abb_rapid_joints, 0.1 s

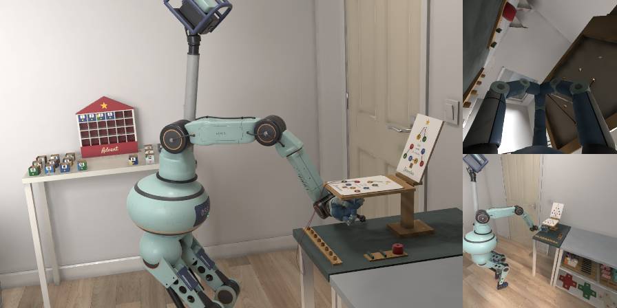R joints 1 71 71 -127 90 152, 673 -208 903, 52 -81 29, -9 28 96, 0, tips 0 -7 133, 6 3 134, -6 4 133. Torso joints 248. Base. Camera 901 -1901 1517, -34 91 -24, 94 34 -7
MoveAbsJ [0.6,71.2,70.9,-126.7,89.8,152.1], vmax, fine, tool0;
g_MoveTo 0.0;
Set_thumb [0.0,-7.0,133.2];
Set_index [6.5,3.5,133.6];
Set_middle [-6.0,3.8,133.1];
Set_torso [247.5];
Set_base [0.0,0.0,0.0];

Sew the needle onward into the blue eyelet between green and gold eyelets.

MoveAbsJ [0.8,74.7,63.2,-124.9,90.2,151.0], vmax, fine, tool0;
g_MoveTo 0.5;
Set_thumb [0.0,-2.6,130.3];
Set_index [0.0,-0.3,129.0];
Set_middle [0.0,0.1,128.8];
Set_base [0.0,-0.1,0.0];
